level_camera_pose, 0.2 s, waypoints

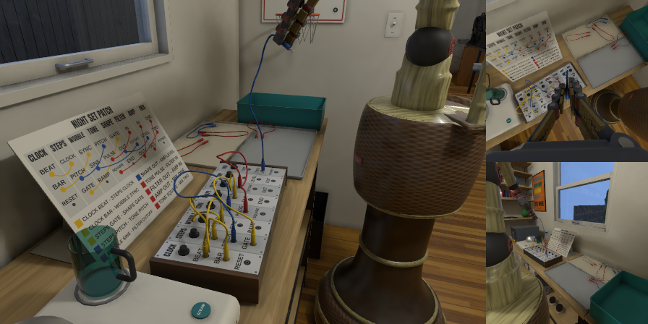R 84 46 726, -37 86 35, 67 -1 74, 8. Base. Camera 1318, 0 42 91, 100 0 0
R521511431463586535567499574008 B500500500

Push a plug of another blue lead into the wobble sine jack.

R517518415448578535560504580000
